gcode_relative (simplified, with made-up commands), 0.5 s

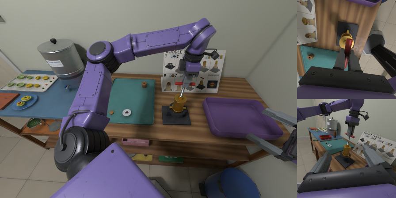R 480 -80 293, 6 100 -7, 94 -3 35, 94. L 525 210 268, 1 0 -100, -76 -64 0, 15. Base. Camera 107 53 612, 49 46 -74, 69 -73 0

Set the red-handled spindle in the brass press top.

T2 G91 G1 X-1.1 Y0.2 Z0.3 A0.3 B0.2 C-59.7 S9.9
